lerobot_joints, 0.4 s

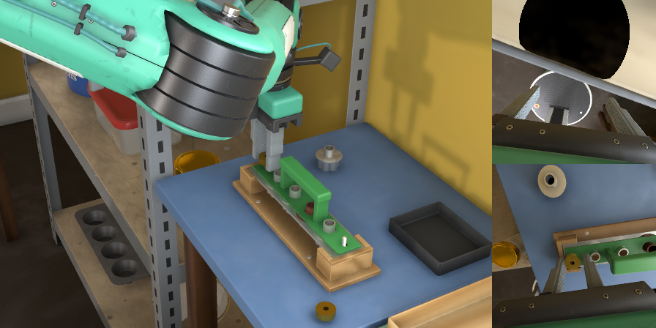R joints 58 48 -81 91 -111 75 -127, 583 -304 62, 0 0 -100, -16 -99 0, 29. L joints 40 7 -64 108 43 -115 78, 421 -51 157, 0 0 -100, 0 -100 0, 110. Torso joints 720. Base. Camera -30 -1025 666, 52 65 -55, 78 -62 0
{"right_j1.pos": 58.1, "right_j2.pos": 48.3, "right_j3.pos": -81.1, "right_j4.pos": 90.8, "right_j5.pos": -111.5, "right_j6.pos": 75.3, "right_j7.pos": -126.9, "right_grip.pos": 26, "left_j1.pos": 40.4, "left_j2.pos": 7.0, "left_j3.pos": -64.0, "left_j4.pos": 108.4, "left_j5.pos": 43.5, "left_j6.pos": -115.4, "left_j7.pos": 78.4, "left_grip.pos": 100, "t1.pos": 719.6, "forward.pos": 0.0, "left.pos": 0.0, "turn_left.pos": 0.0}

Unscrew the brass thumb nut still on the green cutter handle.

{"right_j1.pos": 54.0, "right_j2.pos": 47.7, "right_j3.pos": -75.1, "right_j4.pos": 90.9, "right_j5.pos": -114.3, "right_j6.pos": 78.0, "right_j7.pos": -72.9, "right_grip.pos": 26, "left_j1.pos": 40.4, "left_j2.pos": 7.0, "left_j3.pos": -64.0, "left_j4.pos": 108.4, "left_j5.pos": 43.5, "left_j6.pos": -115.4, "left_j7.pos": 78.4, "left_grip.pos": 100, "t1.pos": 719.6, "forward.pos": 0.0, "left.pos": 0.0, "turn_left.pos": 0.0}
